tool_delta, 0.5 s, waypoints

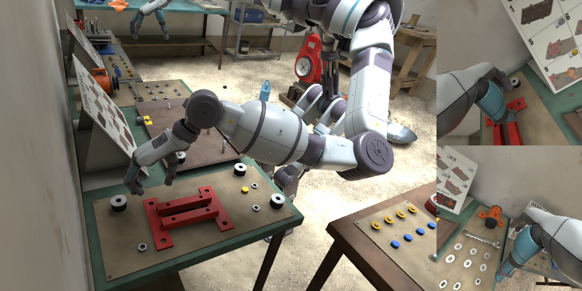R -272 351 1341, 0 100 0, -95 0 -31, 119, tips 21 -14 152, 30 130 154, 6 130 155. L -110 522 548, 0 100 1, 90 -1 43, 57, tips 21 -19 153, 33 -96 154, 9 -97 154. Base. Camera 608, 7 57 82, 99 -12 0

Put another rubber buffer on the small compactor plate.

R500500500500500500500t500500500i500500500m500500500 L510412502501499499499t500500500i500500500m500500500
